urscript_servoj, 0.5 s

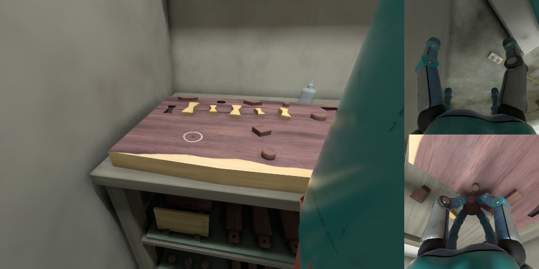R joints -57 29 72 125 72 -111 33, -40 -605 898, -2 0 -100, 35 -94 0, 27, tips 0 -19 123, 20 0 123, 0 21 123, -21 0 123. L joints -11 32 -55 57 -162 24 -49, 44 375 379, 0 0 -100, 0 -100 0, 126, tips 0 73 123, 73 0 123, 0 -73 123, -73 0 123. Torso joints 422. Base. Head -52 30. Camera 131 -71 1039, 53 -68 -50, -79 -61 0
servoj([-0.9948, 0.5124, 1.2566, 2.1805, 1.2596, -1.9291, 0.5765]) # right
rq_move(201) # right
set_thumb([0.000, -0.019, 0.123]) # right
set_index([0.020, 0.000, 0.123]) # right
set_middle([0.000, 0.021, 0.123]) # right
set_ring([-0.021, 0.000, 0.123]) # right
servoj([-0.1973, 0.5597, -0.9593, 0.9869, -2.8288, 0.4118, -0.8595]) # left
rq_move(0) # left
set_thumb([0.000, 0.073, 0.123]) # left
set_index([0.073, 0.000, 0.123]) # left
set_middle([0.000, -0.073, 0.123]) # left
set_ring([-0.073, 0.000, 0.123]) # left
set_torso([0.422])
set_base([0.000, 0.000, 0.0000])
set_head([-0.9088, 0.5271])

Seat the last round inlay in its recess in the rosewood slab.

servoj([-0.8873, 0.8428, 1.0186, 2.2018, 1.3205, -1.8448, 0.9999]) # right
rq_move(231) # right
set_thumb([0.000, -0.011, 0.119]) # right
set_index([0.009, 0.000, 0.118]) # right
set_middle([0.000, 0.010, 0.119]) # right
set_ring([-0.009, 0.000, 0.118]) # right
servoj([-0.1955, 0.5574, -0.9607, 0.9813, -2.8272, 0.4088, -0.8606]) # left
